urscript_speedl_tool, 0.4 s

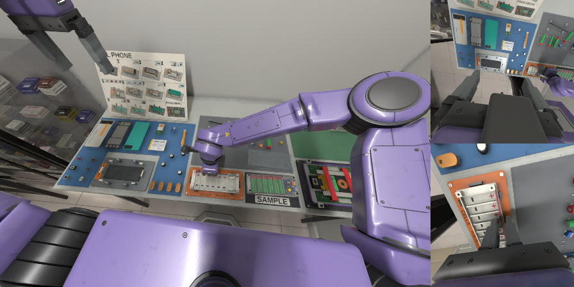R -13 540 211, 1 100 0, 9 0 100, 18. L -300 183 327, 0 100 0, 99 0 -12, 94. Base. Head 7 58. Camera 1382, 0 85 53, 100 0 0

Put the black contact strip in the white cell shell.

speedl(in_tool([-0.008, 0.129, -0.045, 0.00, 0.01, 0.09]), a=5) # right
rq_move(207) # right
speedl(in_tool([0.000, 0.000, 0.000, 0.00, 0.00, 0.00]), a=5) # left
rq_move(0) # left
set_base([0.000, 0.000, 0.000])
set_head([0.00, 0.00])
